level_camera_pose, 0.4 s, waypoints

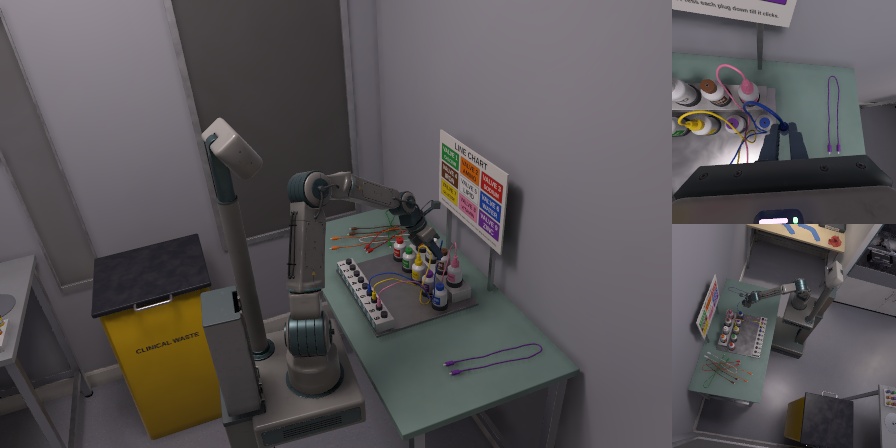R 243 1040 1448, 50 86 -4, 36 -25 -90, 13. Base. Camera 1295, -4 53 85, 100 9 0
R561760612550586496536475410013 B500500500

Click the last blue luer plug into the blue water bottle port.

R562769618565576502517488402000
